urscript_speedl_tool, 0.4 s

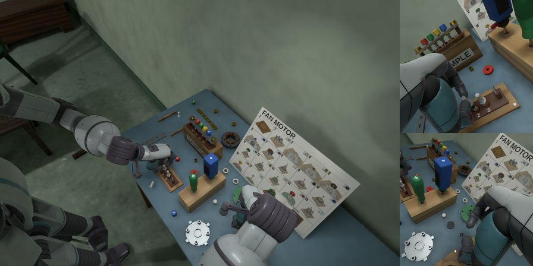R 101 798 298, -29 95 -10, 31 20 93, 8, tips 24 38 133, 26 78 136, 9 54 92. L -167 937 558, 5 100 4, -80 6 -60, 0, tips 24 -44 133, 27 -70 135, 9 -54 87. Base. Camera 999, -1 79 62, 100 2 0

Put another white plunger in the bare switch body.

speedl(in_tool([0.000, 0.000, 0.000, 0.00, 0.00, 0.00]), a=5) # right
rq_move(239) # right
set_thumb([0.000, 0.000, 0.000]) # right
set_index([0.000, 0.000, 0.000]) # right
set_middle([0.000, 0.000, 0.000]) # right
speedl(in_tool([-0.005, -0.002, 0.005, -0.04, 0.00, 0.02]), a=5) # left
rq_move(254) # left
set_thumb([0.000, 0.000, 0.000]) # left
set_index([0.000, 0.000, 0.000]) # left
set_middle([0.000, 0.000, 0.000]) # left
set_base([0.000, 0.000, 0.000])
